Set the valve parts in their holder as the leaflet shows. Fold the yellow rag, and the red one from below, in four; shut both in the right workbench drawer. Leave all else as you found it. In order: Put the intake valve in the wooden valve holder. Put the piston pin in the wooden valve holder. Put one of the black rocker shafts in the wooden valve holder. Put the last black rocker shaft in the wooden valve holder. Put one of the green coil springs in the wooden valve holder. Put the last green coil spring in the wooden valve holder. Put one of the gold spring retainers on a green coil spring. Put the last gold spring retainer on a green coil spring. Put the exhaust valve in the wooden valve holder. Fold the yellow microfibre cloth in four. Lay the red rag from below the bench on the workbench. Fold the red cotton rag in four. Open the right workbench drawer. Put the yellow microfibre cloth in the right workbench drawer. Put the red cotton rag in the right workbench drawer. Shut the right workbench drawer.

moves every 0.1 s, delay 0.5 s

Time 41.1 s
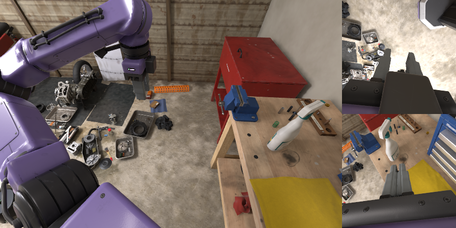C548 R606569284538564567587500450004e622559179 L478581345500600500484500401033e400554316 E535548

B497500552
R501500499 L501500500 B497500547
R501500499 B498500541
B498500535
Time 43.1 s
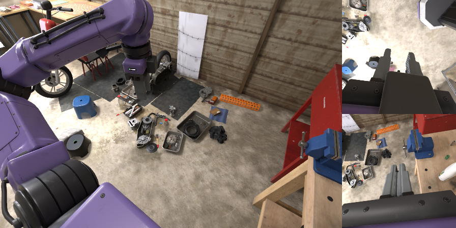C548 R606569284538564567587500450004e622559177 L479581345500600500483500401033e405554322 E535548

B572500499
L500500500 B574500499
B575500500
B575500500
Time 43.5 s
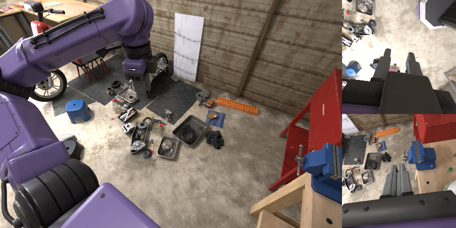C548 R606569284538564567587501450004e621559176 L479581345500600500483500401033e404554320 E535548

B573500500
B570500499
B567500499
B563500500
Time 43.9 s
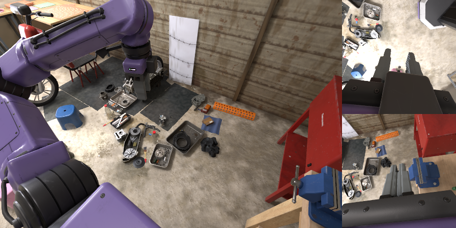C548 R606569284538564567587500450004e621559175 L478581345500600500483500401033e403554319 E535548

B558500500
B552500500
B546500500
B539500500
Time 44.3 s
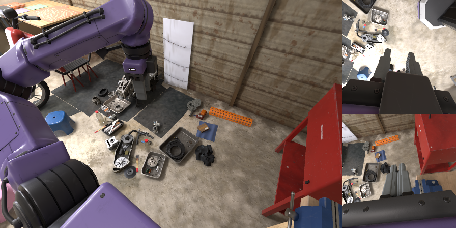C548 R606569284538564567587500450004e622559177 L478581345500600500483500401033e405554322 E535548

B531500500
B523500500
B515500500
B507500499
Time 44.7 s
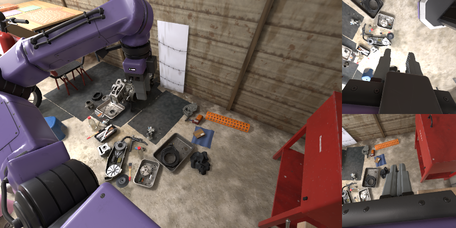C548 R606569284538564567587501450004e621559176 L478581345500600500483500401033e404554320 E535548

B502500497
B500500493
B501500487
B501500481
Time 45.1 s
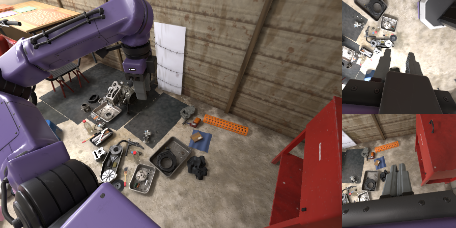C548 R606569284538564567587501450004e620559175 L478581345500600500483500401033e403554319 E535548

B502500475
R502500500 B503500469
B503499463
L501499499 B503499458
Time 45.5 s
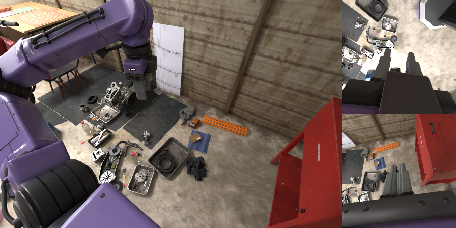C548 R606569284538564567587500450004e621559175 L478581345500600500483500401033e404554319 E535548

R500500498 B504499453
B505499449
L501500501 B505499444
B505499439
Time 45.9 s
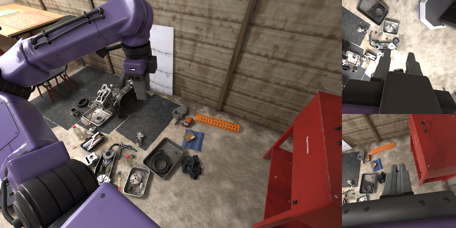C548 R606569284538564567587500450004e620559173 L478581345500600500483500401033e405554321 E535548

B505499435
B506499431
L501500499 B506499428
B506499424
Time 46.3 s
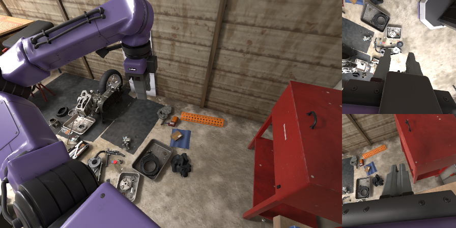C548 R606569283538564567587501450004e620560172 L479581345500600500483500401033e406553321 E535548

R501500500 B506499421
B507499418
B507499416
B507499414
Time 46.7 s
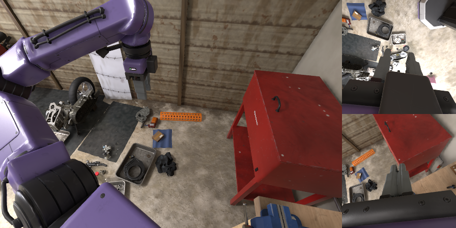C548 R606569283538564567587500450004e621560175 L479581345500600500483500401033e404553319 E535548

R500500499 B507499413
B507499412
B507499411
B507499410
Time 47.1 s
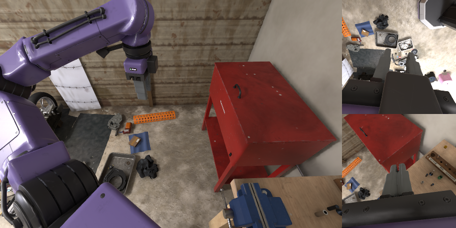C548 R606569283538564567587500450004e621560174 L479581345500600500483500401033e404553319 E535548

B507499410
B507499410
B507499411
B507499413
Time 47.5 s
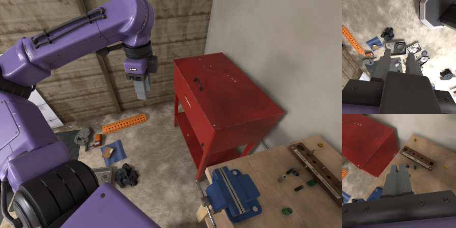C548 R606569283538564567587501450004e620560174 L479581345500600500483500401033e404553319 E535548

B507499415
B507499416
B507499418
B506499421
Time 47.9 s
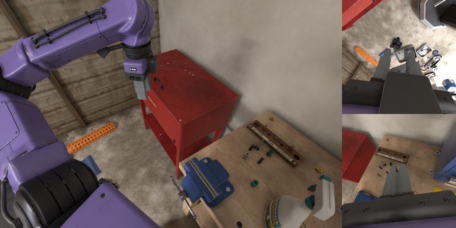C548 R606569283538564567587501450004e619560170 L479581345500600500483500401033e407553322 E535548

B506499424
B506499427
B506499431
B505499435
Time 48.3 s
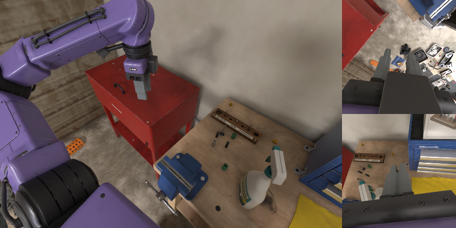C548 R606569283538564567587501450004e619560171 L479581345500600500483500401033e407553322 E535548

B504499439
B504499443
R499499500 B504499448
B504499453
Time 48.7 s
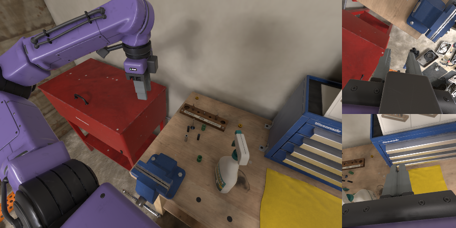C548 R606569283538564567587501450004e619560172 L479581345500600500483500401033e406553322 E535548

L499500500 B503499459
B502499464
B502499469
B502499474
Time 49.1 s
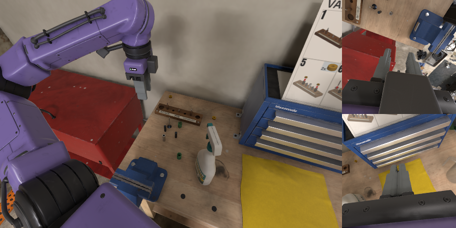C548 R606569283538564567587501450004e620560172 L479581345500600500483500401033e406553321 E535548

R499500500 B501499480
B501499487
R499500501 L498500500 B500499492
hold
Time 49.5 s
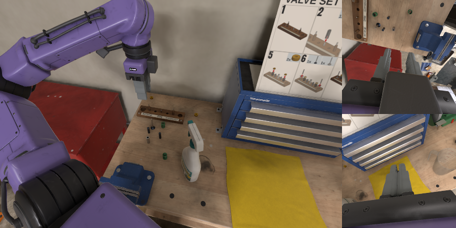C548 R606569283538564567587501450004e620560174 L479581345500600500483500401033e403553319 E535548

hold
hold
R500500500
hold
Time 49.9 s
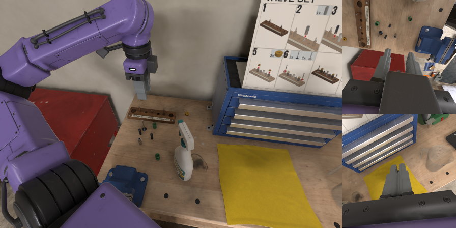C548 R606569283538564567587501450004e620560175 L479581345500600500483500401033e403554320 E535548

hold
hold
hold
L496508501 B500500500
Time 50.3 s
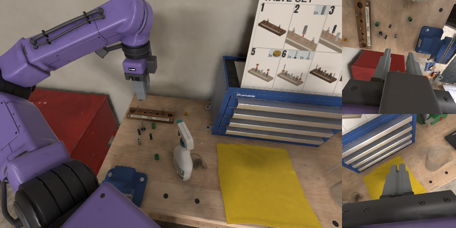C548 R606569283538564567587500450004e621560175 L478581345500600500483500401033e404554319 E535548

L493519502
L488533504500499500500
L483544506
L480551507
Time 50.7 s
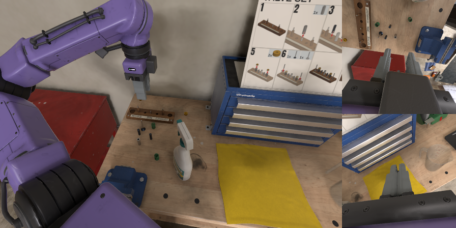C548 R606569284538564567587500450004e621559175 L478581345500600500483500401033e403554319 E535548

L479553507500499500500
L480554506
L480553506500499500500
L480554506
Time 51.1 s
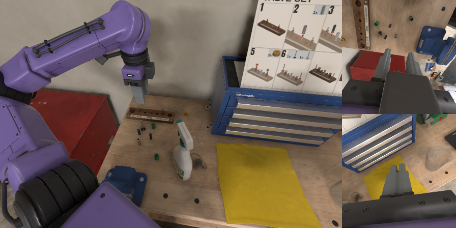C548 R606569284538564567587501450004e620559175 L475590346500600500484500401033e400561318 E535548

L480554506500499500500
L483555506
L487554504
L492551502
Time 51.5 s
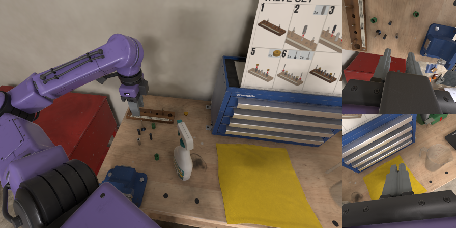C548 R606569283538564567587501450004e621559175 L469605348500600500484500401033e396572315 E535548

L496544501
L499535500
L500525500e501512495
L500515500
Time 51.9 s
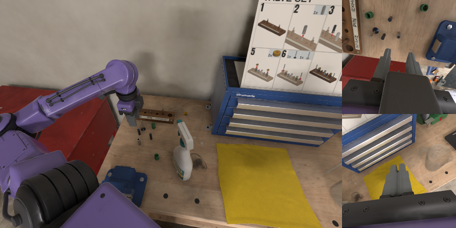C548 R606569284538564567587501450004e621560175 L463623350500600499485499401033e393585309 E535548

hold
hold
hold
hold
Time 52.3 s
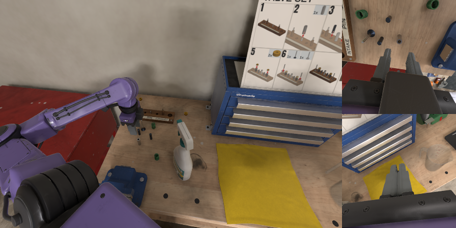C548 R606569284538564567587500450004e621559175 L461639350500600499485499401033e392592305 E535548

L500505500
L500513500500499500497
L500523499
L501530499
L501535499501500500500e503512496
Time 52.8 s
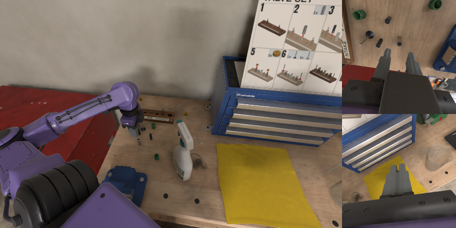C548 R606569284538564567587500450004e621559175 L462640350500600500485500401033e392594304 E535548

L501535500e503513496
L501528500e502511496
L500520500e502508497
Le501504498
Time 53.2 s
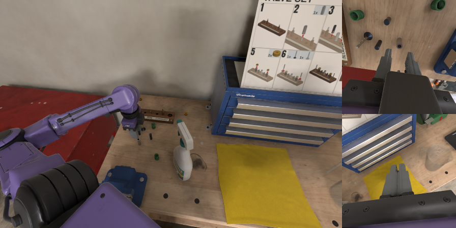C548 R606569284538564567587501450004e621560175 L462647350500600499486499401030e392595304 E535548

hold
L500501500
hold
hold
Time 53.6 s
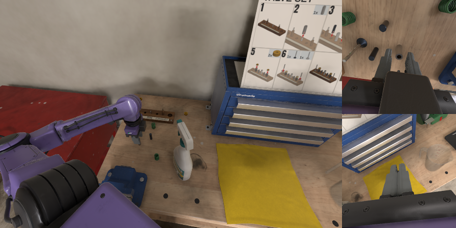C548 R606569283538564567587500450004e621559175 L462656350500600500486500401030e393598303 E535548

L500500500500499500495
hold
L500500500500500500495
hold
L500500500500500500495
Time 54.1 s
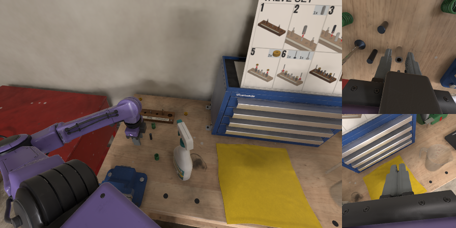C548 R606569284538564567587500450004e621560175 L462658350500600500486500401030e393599302 E535548

hold
L500500500500500500495
hold
L500500500500500500495
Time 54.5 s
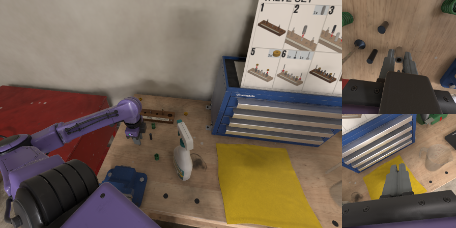C548 R606569284538564567587500450004e621560175 L462658350500600500487500401020e393599302 E535548

hold
L500494499
L500485499
L500471500e498491503
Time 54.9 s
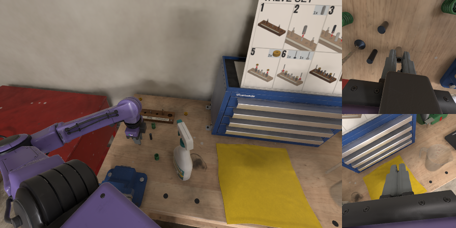C548 R606569284538564567587501450004e621560175 L462658350500600500487500401014e393599302 E535548

L500458500e498488505
L501449502e499483509
L502448506499501501500e500478514
L503456515e504470521
L505467527e507459527
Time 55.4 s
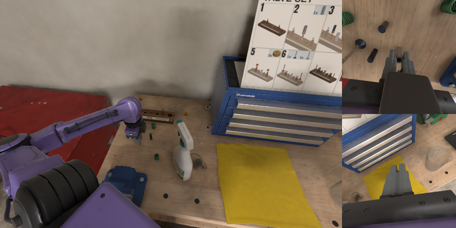C548 R606569283538564567587500450004e621560175 L462656350500600500487500401014e393598302 E535548

L508479539e511446531
L511489549e518435534
L512495555e529431535
L513498558
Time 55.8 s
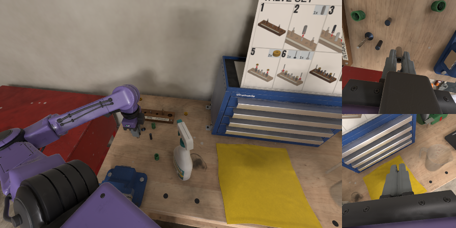C548 R606569284538564567587500450004e621559175 L462639351500600500486500401014e392591306 E535548

L513499560
L513500560
L513503558
L512508552
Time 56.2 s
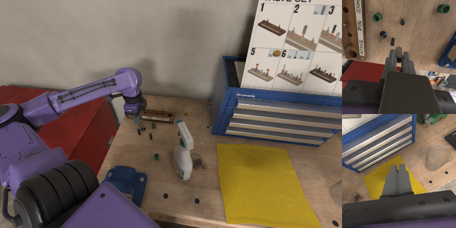C548 R606569283538564567587500450004e621559175 L464633361499600499486499401014e396577314 E535548

L510516541
L506526526
L502530513
L500528504
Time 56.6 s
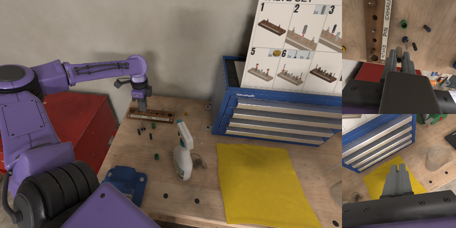C548 R606569283538564567587500450004e621559175 L469632383499600498486498401014e413555328 E535548

L499520500
hold
hold
L499501500
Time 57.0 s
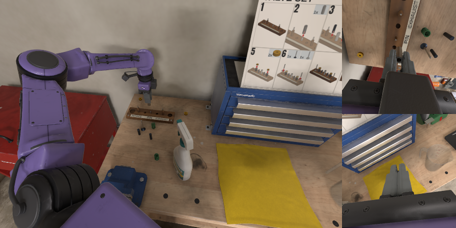C548 R606569283538564567587500450004e620559175 L472636395499600499486499401014e423554333 E535548

hold
hold
hold
L500501500
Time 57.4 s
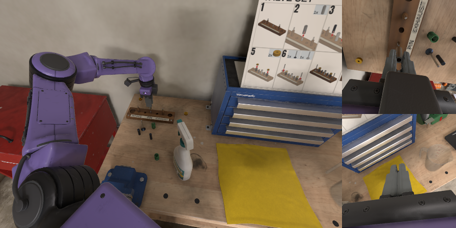C548 R606569283538564567587500450004e621559175 L472644396500600500486500401014e425557334 E535548

L500503500
L500505500
L500506500500500499500
L500507500
L499507500
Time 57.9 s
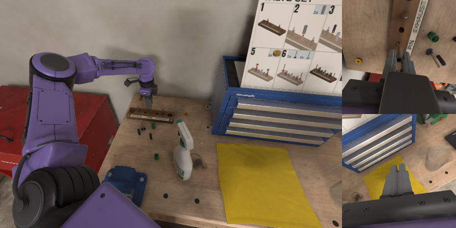C548 R606569283538564567587500450004e621559175 L472644396500600500486500401014e425557334 E535548

L499507500
L500507500
L500508500
L500508500
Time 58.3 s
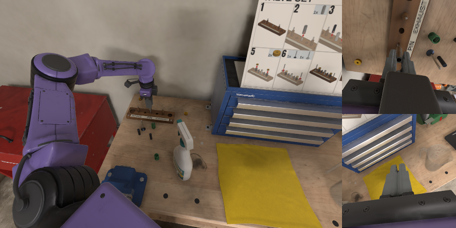C548 R606569284538564567587501450004e621559175 L472646396500600500486500401014e426557335 E535548

L500507500
L500507500
L500507500
L500507500
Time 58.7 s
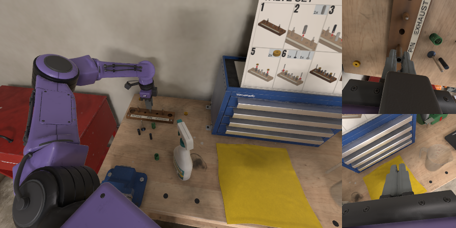C548 R606569284538564567587500450004e621559175 L472649396500600500486500401014e426559335 E535548

L500506500
L500505500
hold
L500502500
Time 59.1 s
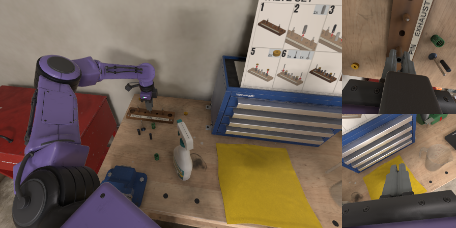C548 R606569284538564567587501450004e621559175 L472651396501600500486500401014e427559335 E535548

hold
hold
hold
L500501500500500500514
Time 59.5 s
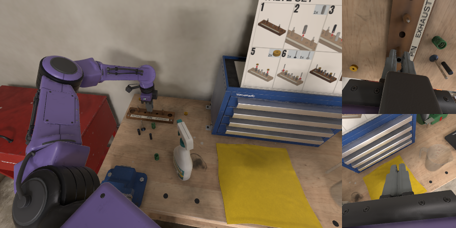C548 R606569283538564567587500450004e621559175 L472653396500600500486500401014e427560336 E535548

L500501500500500500513
hold
hold
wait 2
L499491500e495499498
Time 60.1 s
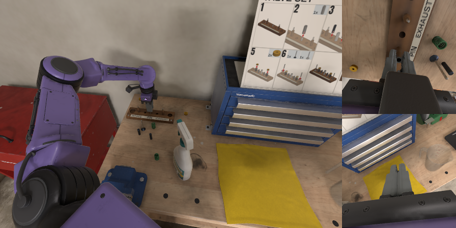C548 R606569284538564567587501450004e621559175 L472653396500600500486500401028e428560336 E535548

L499481499e491496496
L500469496
L501463490501499500500
L502469478
L503479466
L504491455
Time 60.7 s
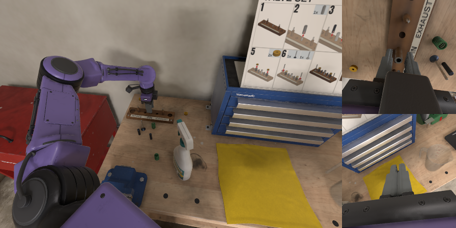C548 R606569284538564567587500450004e620559175 L472652396500600500486500401027e426560335 E535548

L504498449e470504483
L505501445e470509483
L505502444e471513483
L505504445e474515484
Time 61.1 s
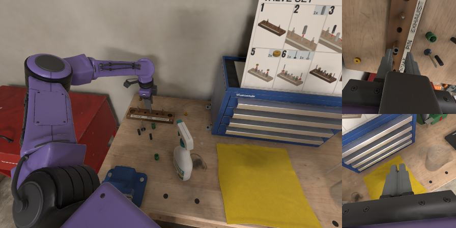C548 R606569284538564567587500450004e621560175 L472642392501600501487501401027e420556332 E535548

L504508448e480516487
L503518458e487515492
L503528470e497510499
L502536483e505504505
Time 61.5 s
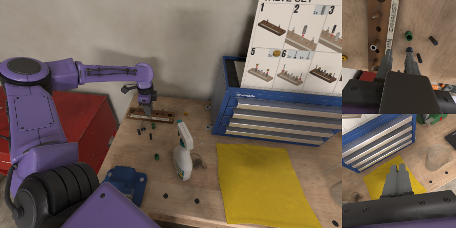C548 R606569284538564567587501450004e621559175 L473640376500600501487501401027e410558326 E535548

L501538492e511500509
L500532497
L500524499
L500513500
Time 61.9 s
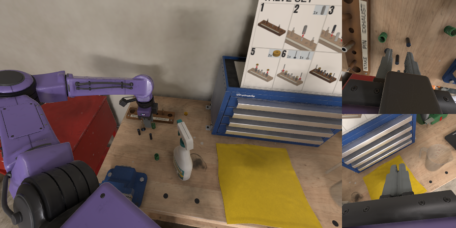C548 R606569284538564567587501450004e621559175 L475644360500600501487501401027e404563323 E535548

L500506500
hold
hold
hold
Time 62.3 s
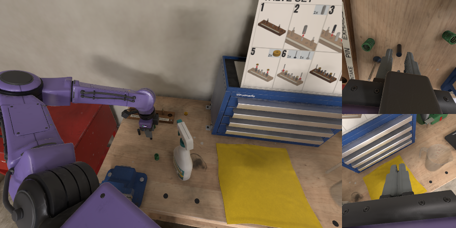C548 R606569283538564567587500450004e621559175 L475654357500600501487501401027e407562325 E535548

L500500500499501500495
hold
L500500500499501501495
hold
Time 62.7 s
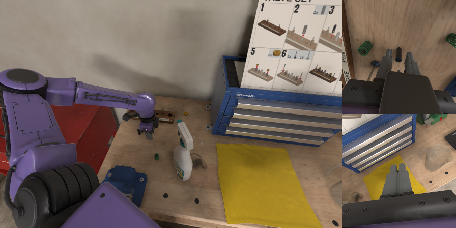C548 R606569284538564567587500450004e621559175 L475658357500600501487501401027e408562326 E535548

L500499500500500500495
hold
L500500500500500500496
L499500500
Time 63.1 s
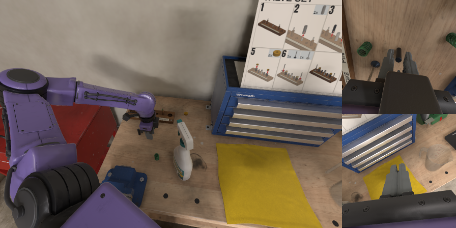C548 R606569284538564567587500450004e621559175 L475658357500600500486500401017e409562326 E535548

hold
hold
L500491500500500500497
L500480500
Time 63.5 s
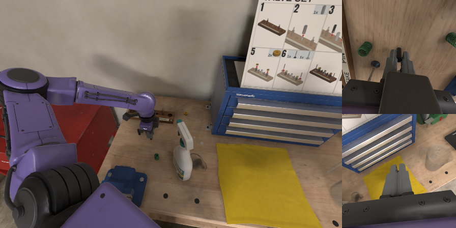C548 R606569284538564567587501450004e621559175 L475658357500600500486500401011e409562326 E535548

L500466502
L501459505
L502461516e496494496
L504470528500500500500
L506482542
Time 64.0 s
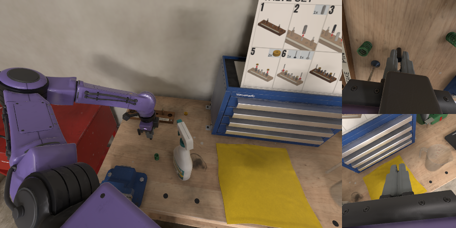C548 R606569284538564567587501450004e620559175 L475657357500600499486499401011e408562326 E535548

L507491551
L508496556
L508498558
L508499557
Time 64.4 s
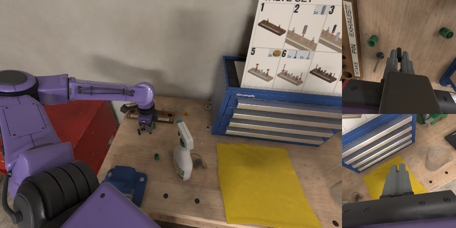C548 R606569284538564567587501450004e621559175 L475646359500600500486500401011e405561323 E535548

L508501554e539503519
L506509541e530509515
L504518527
L501522513
